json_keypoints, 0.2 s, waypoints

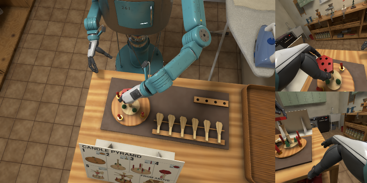R 367 -168 86, 46 59 -66, 81 -58 4, 96, tips 15 -12 123, 21 106 124, 4 106 125. L 592 2 225, -25 -21 -94, -63 77 0, 42, tips 15 -8 125, 15 -85 126, 6 -45 64. Base. Camera 852 85 1034, -33 -5 -94, -7 100 -3
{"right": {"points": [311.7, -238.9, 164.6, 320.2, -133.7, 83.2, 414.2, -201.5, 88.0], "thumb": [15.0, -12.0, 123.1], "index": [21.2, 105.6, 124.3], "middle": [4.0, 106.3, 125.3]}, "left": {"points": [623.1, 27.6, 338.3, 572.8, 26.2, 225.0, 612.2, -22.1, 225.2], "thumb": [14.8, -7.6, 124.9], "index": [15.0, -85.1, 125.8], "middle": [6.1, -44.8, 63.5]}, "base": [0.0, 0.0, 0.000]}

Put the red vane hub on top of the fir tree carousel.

{"right": {"points": [311.7, -239.0, 164.6, 320.2, -133.8, 83.2, 414.2, -201.6, 88.0]}, "left": {"points": [623.4, 27.7, 333.7, 577.7, 20.3, 220.5, 607.5, -16.3, 220.8], "thumb": [15.5, -23.3, 124.0], "index": [16.1, -70.1, 124.8], "middle": [6.1, -44.8, 63.4]}}
